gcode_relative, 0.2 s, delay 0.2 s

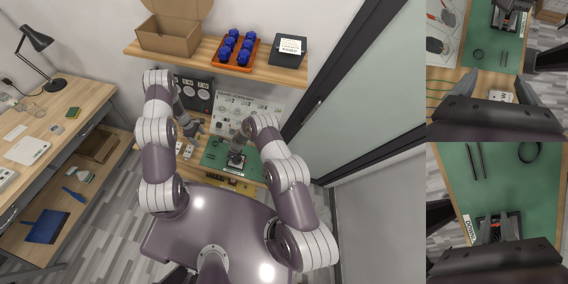R 434 54 894, -1 15 -99, 100 2 -1, 19. L 439 242 999, 0 -45 -89, -100 -1 0, 80. Base. Camera 8 23 1767, 49 16 -86, 31 -95 0

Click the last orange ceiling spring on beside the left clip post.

T1 G91 G1 X0.5 Y-1.3 Z-2.8 A-0.3 B0.5 C-0.5 S0.2
T2 G91 G1 X0.0 Y0.0 Z0.0 A0.0 B0.0 C0.0 S80.7
